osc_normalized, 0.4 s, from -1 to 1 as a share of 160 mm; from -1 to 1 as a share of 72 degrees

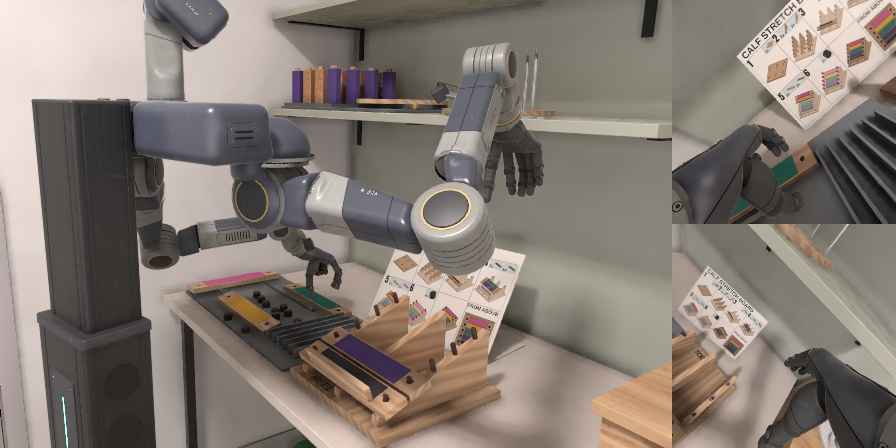R 430 -426 453, 0 0 -100, 100 0 0, 96, tips 15 -12 123, 21 106 124, 4 106 125, -13 107 122, -28 104 102. L 595 144 100, 12 -1 -99, -96 25 -11, 61, tips 15 -8 124, 24 -84 125, 6 -85 125, -10 -40 66, -21 -39 60. Base. Camera -504 -848 604, 74 64 -21, 66 -75 2

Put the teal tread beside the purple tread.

[0.001, 0.002, 0.000, 0.000, 0.000, 0.000, -1.00, 0.000, 0.000, 0.000, 0.000, 0.000, 0.000, 0.000, 0.000, 0.000, 0.000, 0.000, 0.000, 0.000, 0.000, 0.000, 0.394, 0.523, -0.160, 0.006, 0.051, -0.003, -0.28, 0.000, 0.000, 0.000, 0.000, 0.000, 0.000, 0.000, 0.000, 0.000, 0.000, 0.000, 0.000, 0.000, 0.000, 0.000, 0.000, 0.000, 0.000]
